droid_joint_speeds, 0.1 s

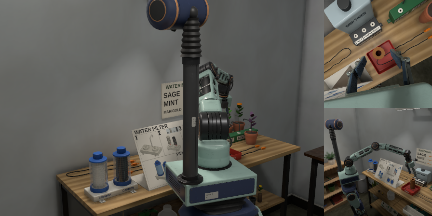R joints 17 61 -34 53 44 62 130, 675 -348 203, 29 0 -96, -1 -100 0, 86. Torso joints 441. Base. Camera -1157 584 777, 93 -30 -23, -31 -95 -1

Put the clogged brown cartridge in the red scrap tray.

[-0.05, -0.48, -0.03, 0.58, -0.07, -0.03, -0.28, 0.32, 0.000, 0.000, 0.000, 0.00]
